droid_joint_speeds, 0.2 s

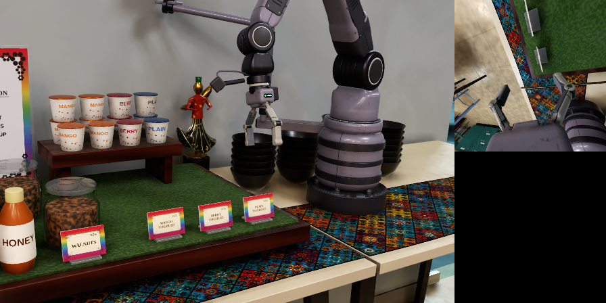R joints 32 30 119 27 30 -10, 356 -168 971, 18 16 -97, -69 -69 -24, 80. Camera 1342 -11 1203, -94 -22 -25, -23 97 4

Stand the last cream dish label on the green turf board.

done
